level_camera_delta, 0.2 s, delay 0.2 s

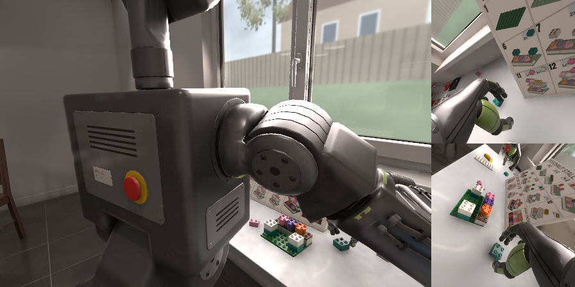R 367 430 584, 1 100 0, -33 1 94, 44, tips 15 17 124, 24 77 125, 6 76 125, -10 40 66, -21 39 60. L 40 391 989, 0 100 -1, -44 -1 -90, 44, tips 15 -17 124, 24 -76 126, 7 -76 126, -10 -40 66, -21 -39 59. Base. Camera 1234, -1 22 97, 100 3 0

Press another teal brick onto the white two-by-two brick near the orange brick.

R500500500500500500501t500500500i500500500m500500500r500500499l500500499 L487512552501463500501t501501501i500500500m500500500r500500500l500500500 B500500500
